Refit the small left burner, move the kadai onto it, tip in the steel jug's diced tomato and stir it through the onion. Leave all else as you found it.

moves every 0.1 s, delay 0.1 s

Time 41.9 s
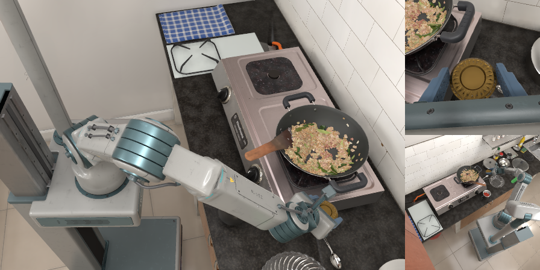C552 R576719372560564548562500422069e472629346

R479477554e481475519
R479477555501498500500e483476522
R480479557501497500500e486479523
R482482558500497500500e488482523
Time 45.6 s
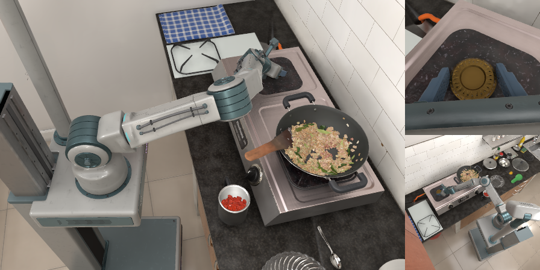C552 R566745523549564558576500435069e516672411

R500504499
hold
hold
R500503500
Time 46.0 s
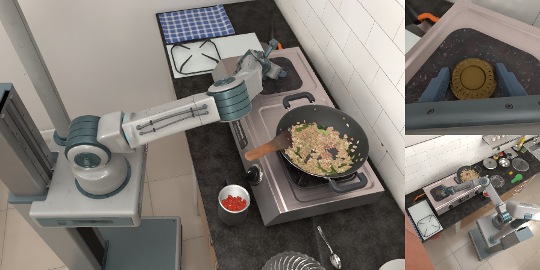C552 R566745523550564558576500435069e516672411

R500501500
R499501499
hold
hold
hold
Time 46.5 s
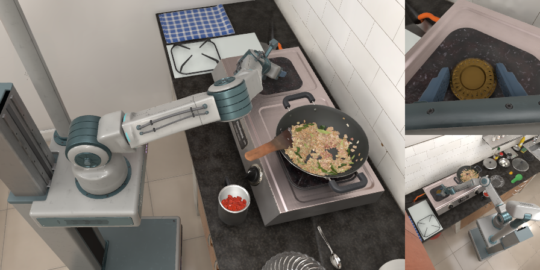C552 R566745523550564558576500435069e516672411

R500503500
R500505500500499501500
R500507500
R500508500
hold
